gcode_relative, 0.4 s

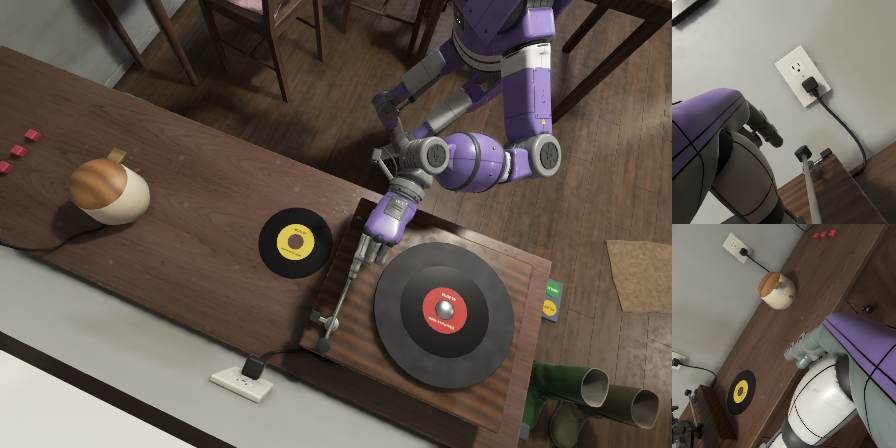R 473 -87 310, -7 96 -28, 93 -4 -37, 96, tips 15 -12 123, 21 106 124, 4 106 125, -13 107 122. L 582 540 143, 50 41 -76, -59 -48 -65, 55, tips 13 1 125, 15 -94 126, 6 -44 74, -10 -40 66. Camera 698 635 728, -16 -29 -94, -92 38 4

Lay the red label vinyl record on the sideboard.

T2 G91 G1 X-16.2 Y16.5 Z34.9 A-2.6 B-0.4 C1.9 S45.9
T2 M100 (thumb) 0.1 -6.4 -2.9
T2 M100 (index) -0.1 8.2 -6.5
